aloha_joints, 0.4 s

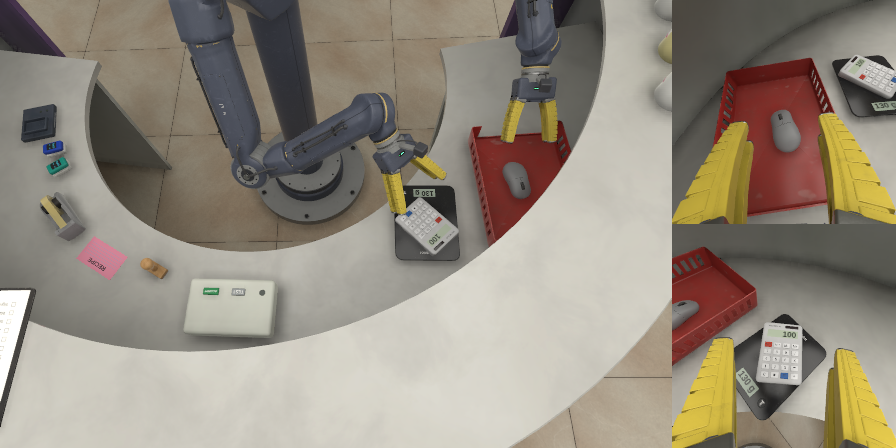R joints 20 23 -27 120 140 111 8, 617 -258 902, 72 -20 -66, -26 -96 0, 110. L joints 81 24 -113 71 136 -15 137, 777 25 893, 42 -68 -60, -85 -52 0, 83. Camera 716 -713 1840, -23 28 -93, 84 54 -5
[1.413, 0.419, -1.971, 1.232, 2.371, -0.253, 2.383, 0.75, 0.342, 0.401, -0.469, 2.091, 2.445, 1.936, 0.147, 1.00]

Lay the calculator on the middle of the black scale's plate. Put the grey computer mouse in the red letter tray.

done
